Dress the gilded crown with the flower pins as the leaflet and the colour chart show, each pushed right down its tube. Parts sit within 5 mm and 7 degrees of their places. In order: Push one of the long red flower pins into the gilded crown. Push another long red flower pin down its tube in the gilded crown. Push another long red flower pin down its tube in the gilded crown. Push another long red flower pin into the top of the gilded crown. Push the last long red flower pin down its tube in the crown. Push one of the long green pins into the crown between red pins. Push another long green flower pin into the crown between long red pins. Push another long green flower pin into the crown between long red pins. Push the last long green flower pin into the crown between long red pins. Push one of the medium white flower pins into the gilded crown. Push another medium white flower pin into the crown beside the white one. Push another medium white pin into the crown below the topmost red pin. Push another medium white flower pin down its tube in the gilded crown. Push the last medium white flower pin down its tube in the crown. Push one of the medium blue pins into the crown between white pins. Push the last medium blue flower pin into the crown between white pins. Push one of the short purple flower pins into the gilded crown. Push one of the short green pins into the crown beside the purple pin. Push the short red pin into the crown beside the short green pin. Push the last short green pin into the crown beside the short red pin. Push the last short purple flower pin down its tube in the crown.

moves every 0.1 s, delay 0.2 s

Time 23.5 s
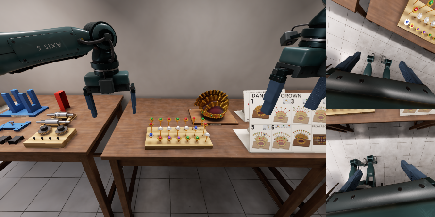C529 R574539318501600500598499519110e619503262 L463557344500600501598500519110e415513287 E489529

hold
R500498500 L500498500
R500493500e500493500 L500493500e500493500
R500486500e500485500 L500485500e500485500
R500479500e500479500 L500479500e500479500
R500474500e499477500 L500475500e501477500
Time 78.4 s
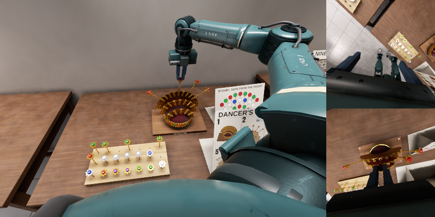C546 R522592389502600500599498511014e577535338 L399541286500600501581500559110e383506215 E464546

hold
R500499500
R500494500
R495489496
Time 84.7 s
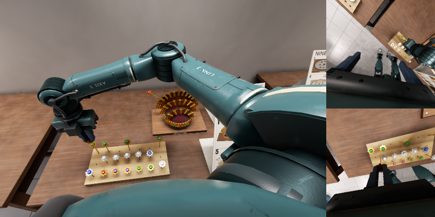C546 R436608320503600501599497513014e505543334 L399540286500600501581500558110e383506215 E464546

R537475538501501492500
R537478541501501491500
R536482544501500491500
R535485544501500491500
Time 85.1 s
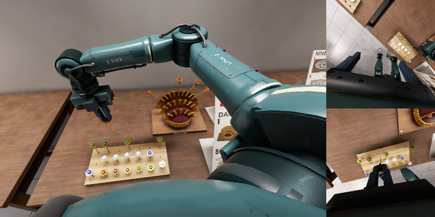C546 R452596334514599502598486512014e518535340 L399541286500600501581500558110e383506215 E464546

R535487545501501492500
R536488545501501493500
R537490545502500493500
R537491545502500493500e515492502
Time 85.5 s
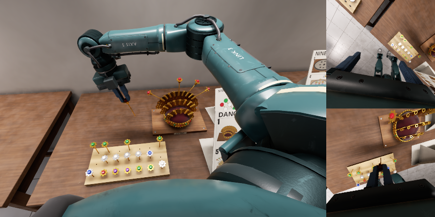C546 R467590353526597502596474511014e526532343 L399541286500600501581500559110e383506215 E464546

R537494543501500493500
R538495542501500494500
R536497538501500495500
R534499534501500496500
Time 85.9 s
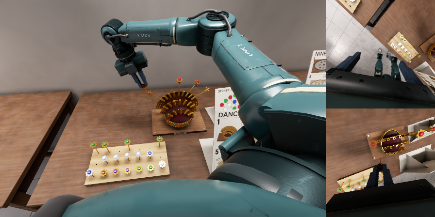C546 R483586372535593503593464510014e533529344 L399541286500600501581500559110e383506215 E464546

R527502525501500497500
R519504516
R509504507
R504503503
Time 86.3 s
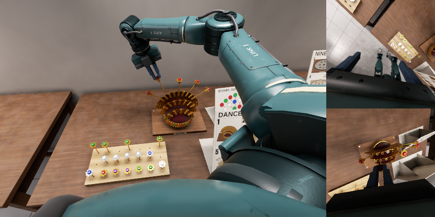C546 R496586384540592504591460510014e539530344 L399541286500600501581500559110e383506215 E464546

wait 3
R500500500
hold
hold
R500500501501500499500
R500501502502499498500
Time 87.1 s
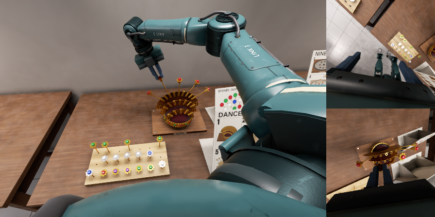C546 R498587386540591504591460510014e540530345 L399541286500600501581500559110e383506215 E464546

R501503502
R502505501
R503507501
R503507500500500499500
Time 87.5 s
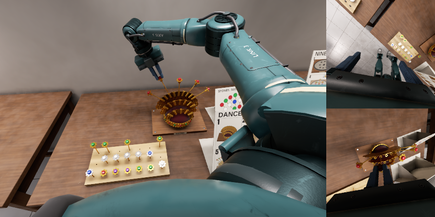C546 R498588387542591506590458510014e539530345 L399541286500600501581500559110e383506215 E464546

R502509500501500498500
R502512500501500496500
R503513500500500496500
R503512501500500496500
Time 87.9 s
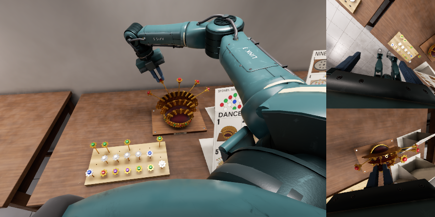C546 R499592387544590507589456510014e540532345 L399541286500600501581500558110e383506215 E464546

R503509501
R502506500
hold
hold
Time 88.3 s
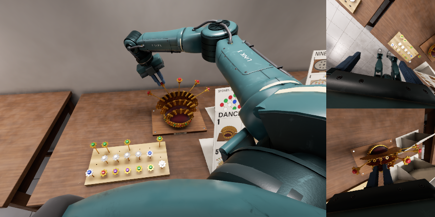C546 R500596387548588507587452510014e538534345 L399541286500600501581500559110e383506215 E464546

hold
R502502500500500500510
R502502500500500500507
hold
hold
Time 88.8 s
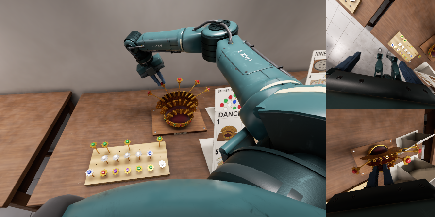C546 R500596387548588507587452510019e538534345 L399541286500600501581500558110e383506215 E464546

R500500501
R497495500
R493490495500501501500
R489486487500503502500
R489489475501506503500
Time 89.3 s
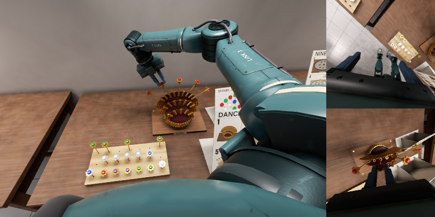C546 R500595387548588507587452510021e537534345 L399541286500600501581500559110e383506215 E464546

R490495463502510506500
R493503458502513508500
R496508460501515510500
R498513464501516510500e523503500
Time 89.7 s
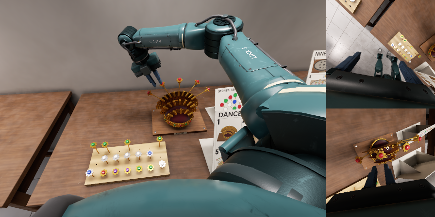C546 R496591377543590505590457501021e541532345 L399541286500600501581500559110e383506215 E464546

R499515469501515509500
R501517471501515509500
R503519474502515510500
R504521475502515510500
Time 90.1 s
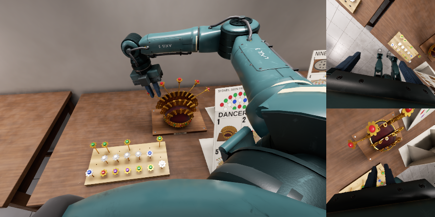C546 R494596362531595500593470480021e550533345 L399541286500600501581500559110e383506215 E464546

R504522475502514509500
R504525474501514509500
R504529473502515509500
R504530472502514509500
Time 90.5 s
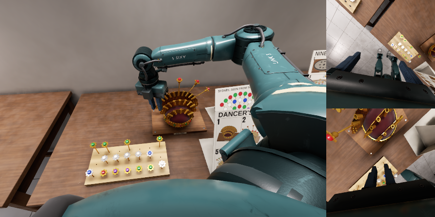C546 R496605351516599499590484460021e560537344 L399541286500600501581500558110e383506215 E464546

R503531472501511508500
R502528478501508505500
R501523486500505503500
R500515493
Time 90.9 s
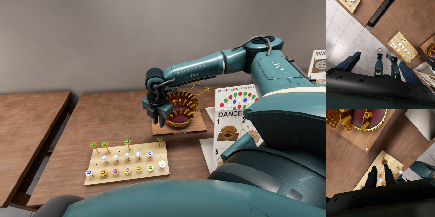C546 R497618339503600499582497443021e568543341 L399541286500600501581500559110e383506215 E464546

R500508498
hold
R500501500
hold
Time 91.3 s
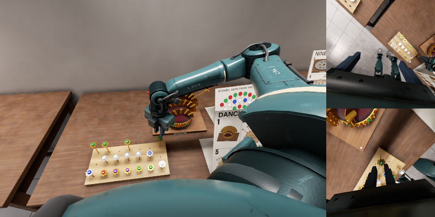C546 R497625335500600499580500439021e569546341 L399541286500600501581500559110e383506215 E464546

hold
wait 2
R501509499501500500500
R502518498e496503501
R501519498500501500500e496504501
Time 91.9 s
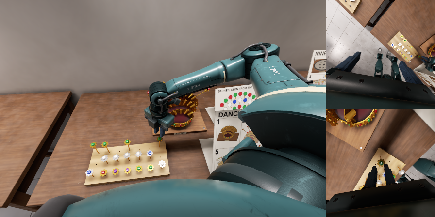C546 R497626335500600500580500439021e569547341 L399541286500600501581500559110e383506215 E464546

R500514500
R500510500
R500507500
R500504500501500500500
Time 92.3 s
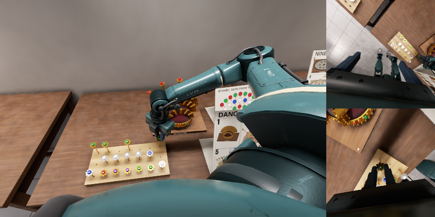C546 R498633335500600500579500439021e567549341 L399541286500600501581500559110e383506215 E464546

hold
hold
hold
R500501500500500500479
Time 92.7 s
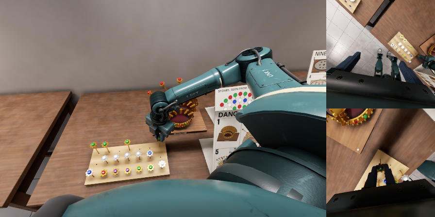C546 R498634335500600501579501439021e567549341 L399541286500600501581500558110e383506215 E464546

hold
hold
hold
R501498500
R501492500
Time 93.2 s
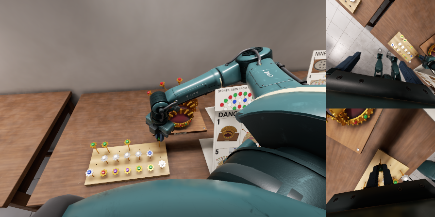C546 R497634335500600501579501439014e567549341 L399541286500600501581500559110e383506215 E464546

R500483500
R500473500
R508469508500500501500
R520471522499500503500
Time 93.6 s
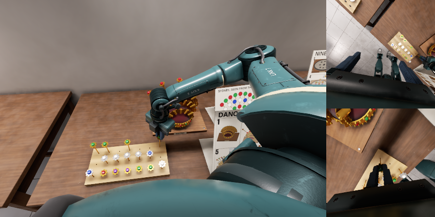C546 R498629335500600501579501439014e568548341 L399541286500600501581500559110e383506215 E464546

R530474530499500505500
R535475533499500506500
R537476530500500507500
R538476528500500509500
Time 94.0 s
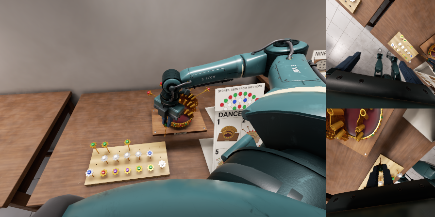C546 R507617344495600500579504439014e580543337 L399541286500600501581500558110e383506215 E464546

R539476524499501511500
R540475521499501512500
R541476521499500514500
R541477521498500515500
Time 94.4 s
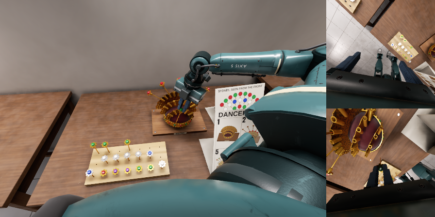C546 R524606355480598498577514438014e599540323 L399541286500600501581500559110e383506215 E464546

R540479526498501515500
R537482532499501515500
R533486538499500513500
R530490542499500511500
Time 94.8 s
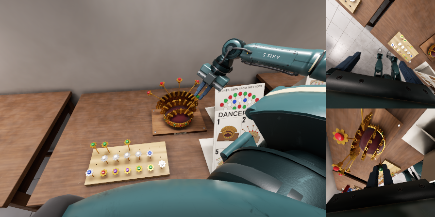C546 R541597365459591496572529437014e610539309 L399541286500600501581500559110e383506215 E464546

R526493544500500509500
R522496542500500507500
R516498536500500504500
R510500527500501502500
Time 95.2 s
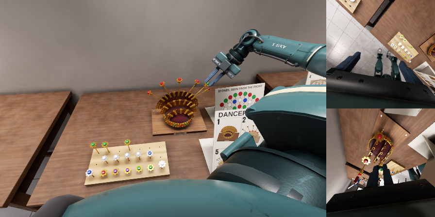C546 R553593382445583494566539436014e608539313 L399541286500600501581500559110e383506215 E464546

R506502517500501501500
R502502509
R500502503
hold
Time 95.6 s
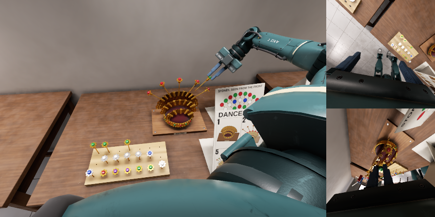C546 R557593392441581494564542436014e601540321 L399541286500600501581500559110e383506215 E464546

hold
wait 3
R498503498500499499500
R496507496500499498500
R495508497
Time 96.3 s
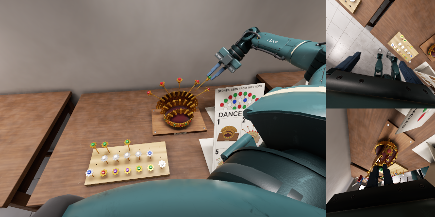C546 R557593392442581494564541436014e600540322 L399541286500600501581500559110e383506215 E464546

R496506499
R496505499499500500500
R496506500
R496509500500500502500
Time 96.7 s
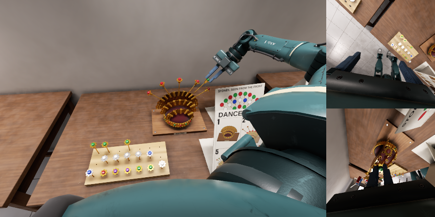C546 R556596391443582493566540436014e600540322 L399541286500600501581500558110e383506215 E464546

R496511500500500504500
R496512499500500504500
R496511500500500503500
R496508500500500502500
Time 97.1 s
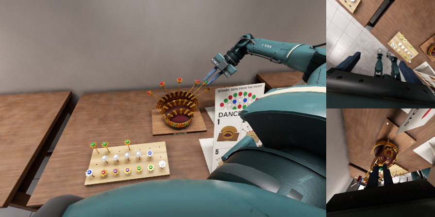C546 R554599391441580493565542436014e600541322 L399541286500600501581500558110e383506215 E464546

R497505500
hold
hold
R499502499499500500510
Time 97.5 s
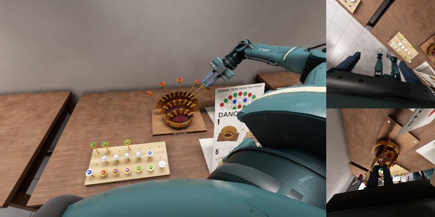C546 R552603391438578493563544436014e599542323 L399541286500600501581500558110e383506215 E464546

R499502499499500500507
R499501500
hold
R501499500
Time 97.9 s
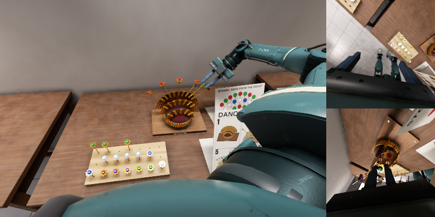C546 R552603391438578492563544435021e599542323 L399541286500600501581500559110e383506215 E464546

R504495500
R504490496
R500488487501500499500
R490490475500500497500
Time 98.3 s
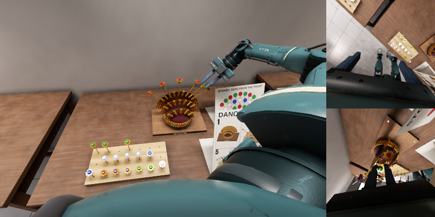C546 R553602391438578492563543436021e599541323 L399541286500600501581500559110e383506215 E464546

R479494464500500496500
R471499458500499495500
R468502457500499494500
R466504459501500493500
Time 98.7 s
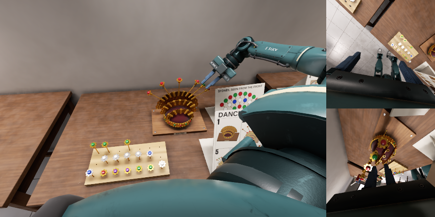C546 R549598382441581493565541436021e606540316 L399541286500600501581500559110e383506215 E464546

R463505461501500492500
R460508464500499491500
R458511470500499490500
R457514476501499488500
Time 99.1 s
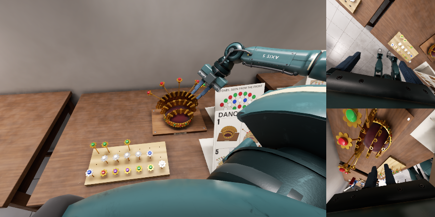C546 R535600364450587494569535437021e609538310 L399541286500600501581500559110e383506215 E464546

R455516481501499487500
R454518485501500487500e461508540
R454519488501500488500e453506540
R453518488501500489500
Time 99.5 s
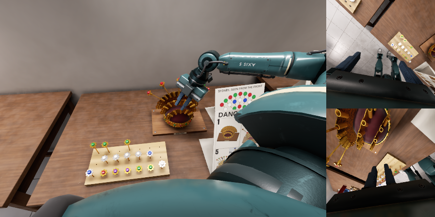C546 R516605354466594495575524438021e601541321 L399541286500600501581500559110e383506215 E464546

R454518487501500489500
R454517484501499490500
R454516482501499491500
R455515480501500493500
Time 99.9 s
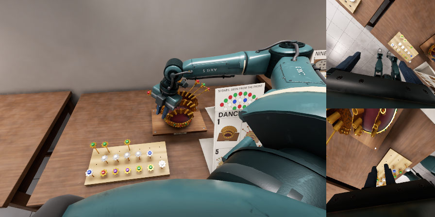C546 R496613349483598497578512439021e579544337 L399541286500600501581500559110e383506215 E464546

R455515477501500494500e441508510
R459514476501500494500e444507505
R463512476501500495500e451506501
R469511478500500497500
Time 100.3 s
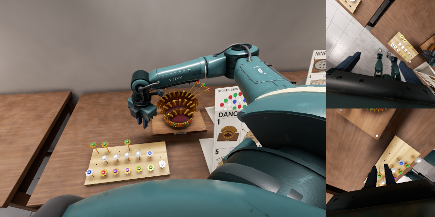C546 R477620340494600499579504439021e553548344 L399541286500600501581500559110e383506215 E464546

R479508484
R488505490500500499500
R494503496
R497502499
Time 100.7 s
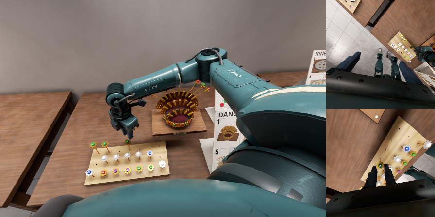C546 R464624331500600500579500439021e536551344 L399541286500600501581500559110e383506215 E464546

R499501500
hold
hold
hold
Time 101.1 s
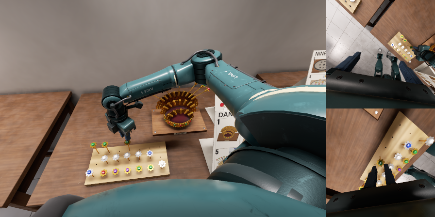C546 R462625330500600500579500439021e534552343 L399541286500600501581500558110e383506215 E464546

hold
R500510500
R500518500
R500519500
R500514500
R501511500
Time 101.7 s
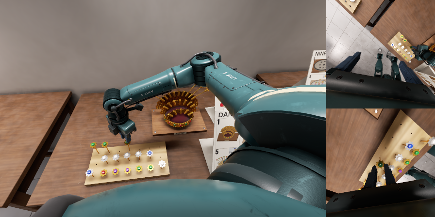C546 R462629330500600500579500439021e533554343 L399541286500600501581500559110e383506215 E464546

R500507500
R500503500
hold
hold
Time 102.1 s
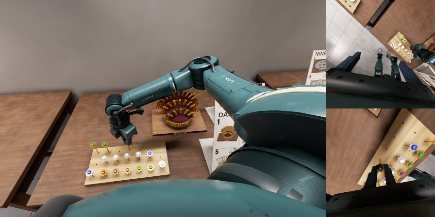C546 R462634330500600500579500439021e533556342 L399541286500600501581500559110e383506215 E464546

R500502500500500500479
hold
hold
hold
hold
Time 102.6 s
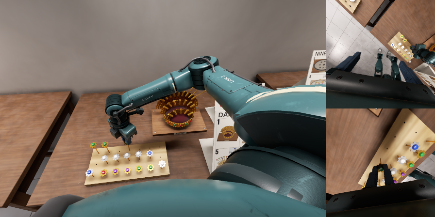C546 R461634331500600500579501439014e533556342 L399541286500600501581500559110e383506215 E464546

hold
R501499499
R501493499
R501483500
R501473501
R509469507
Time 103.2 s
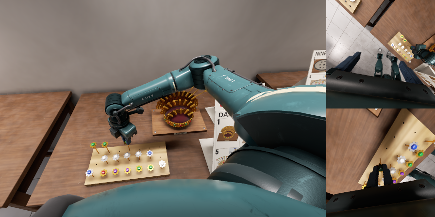C546 R462632330500600500579500439014e533556342 L399541286500600501581500559110e383506215 E464546

R521469519500500501500
R532471528500500502500
R536474528
R538475527500500502500
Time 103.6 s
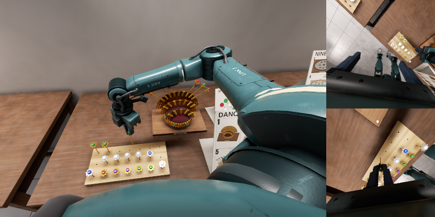C546 R468619336499600500579501439014e540549344 L399541286500600501581500559110e383506215 E464546

R539475525499500502500
R541474523499500503500
R543475520500500503500
R543475518500501504500e546487485
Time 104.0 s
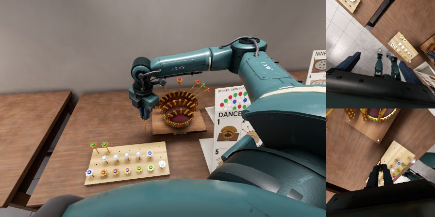C546 R484608347495600499579503439014e559544344 L399541286500600501581500559110e383506215 E464546

R542476517500501504500
R542476520499500504500
R541478523499500504500
R540479528500501504500
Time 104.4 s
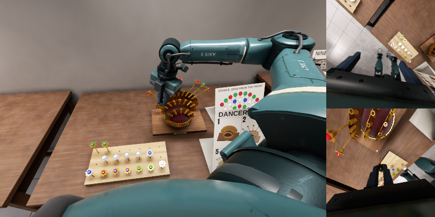C546 R503597354489599499578508438014e580539337 L399540286500600501581500559110e383506215 E464546

R537482532500501504500
R535483538500501503500
R532485541500500502500
R528487541500500502500
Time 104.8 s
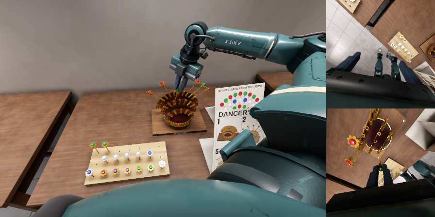C546 R520589367483599498577512438014e592538329 L399540286500600501581500558110e383506215 E464546

R525490540
R520493533501501501500
R514496525
R508499516
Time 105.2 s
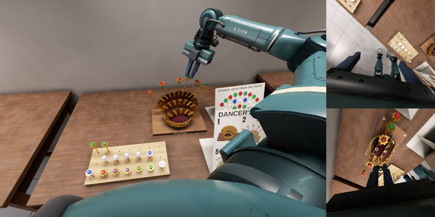C546 R531584384480598497577514437014e593537329 L399540286500600501581500559110e383506215 E464546

R503501508500500500500
R500501503
R500501501
hold
